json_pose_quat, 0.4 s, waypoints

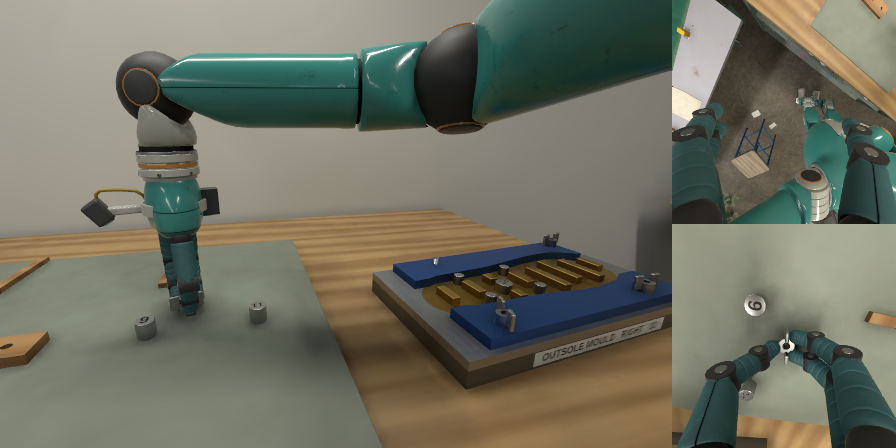R 548 -195 871, 0 0 -100, 96 -28 0, 7, tips 0 -12 144, 12 14 146, -12 10 146. L 327 330 1317, 0 0 -100, 0 -100 0, 126, tips 0 75 145, 12 -74 147, -12 -74 147. Base. Head -46 16. Camera 173 -67 1067, 67 -69 -28, -72 -70 0
{"right": {"position": [0.548, -0.195, 0.871], "rotation": [0.002, 0.799, 0.601, 0.001], "gripper": 0.007, "thumb": [0.000, -0.012, 0.144], "index": [0.012, 0.014, 0.146], "middle": [-0.012, 0.010, 0.146]}, "left": {"position": [0.327, 0.330, 1.317], "rotation": [0.001, 1.000, 0.000, 0.001], "gripper": 0.126, "thumb": [0.000, 0.075, 0.145], "index": [0.012, -0.074, 0.147], "middle": [-0.012, -0.074, 0.147]}, "base": [0.000, 0.000, 0.000], "head": [-0.799, 0.280]}

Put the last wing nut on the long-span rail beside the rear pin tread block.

{"right": {"position": [0.541, -0.202, 0.931], "gripper": 0.000, "thumb": [0.000, -0.006, 0.142], "index": [0.012, 0.007, 0.144], "middle": [-0.012, 0.007, 0.145]}, "left": {"position": [0.326, 0.330, 1.317], "rotation": [0.001, 1.000, 0.000, 0.000]}}
